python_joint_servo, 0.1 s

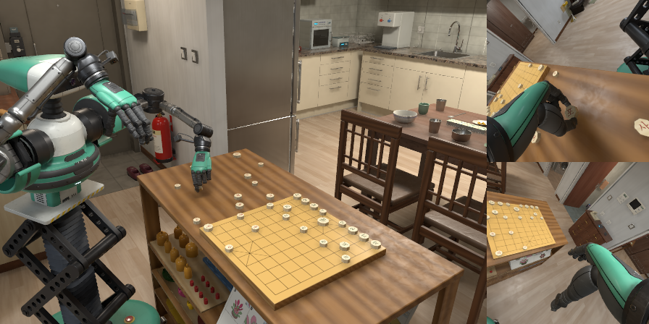R joints 121 46 -64 99 -97 107 -129, 466 -171 428, 0 0 -100, 100 0 0, 96, tips 15 -12 123, 21 106 124, 4 106 125, -13 107 122, -28 104 102. L joints 45 91 -51 116 116 -55 -58, 388 297 45, 0 1 -100, -32 95 1, 14, tips 15 -26 124, 15 -65 125, 6 -44 68, -10 -40 61, -21 -40 55. Torso joints 253. Base. Camera 1076 -924 751, -35 85 -40, 93 37 -2
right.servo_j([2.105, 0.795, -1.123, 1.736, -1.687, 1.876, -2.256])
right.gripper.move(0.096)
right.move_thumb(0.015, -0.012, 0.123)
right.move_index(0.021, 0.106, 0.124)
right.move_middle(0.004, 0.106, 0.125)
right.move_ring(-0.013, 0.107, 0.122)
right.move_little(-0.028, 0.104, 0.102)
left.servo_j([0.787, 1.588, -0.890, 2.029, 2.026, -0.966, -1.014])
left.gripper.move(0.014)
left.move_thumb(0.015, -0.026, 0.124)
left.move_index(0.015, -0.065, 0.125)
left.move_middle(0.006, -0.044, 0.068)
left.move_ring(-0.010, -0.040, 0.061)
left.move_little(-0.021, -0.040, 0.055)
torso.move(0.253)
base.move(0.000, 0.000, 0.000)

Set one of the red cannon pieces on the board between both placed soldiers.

left.servo_j([0.801, 1.511, -0.869, 2.091, 1.718, -0.843, -0.483])
left.gripper.move(0.000)
left.move_thumb(0.016, -0.038, 0.121)
left.move_index(0.017, -0.053, 0.122)
left.move_middle(0.006, -0.044, 0.066)
left.move_ring(-0.010, -0.040, 0.059)
left.move_little(-0.021, -0.040, 0.053)
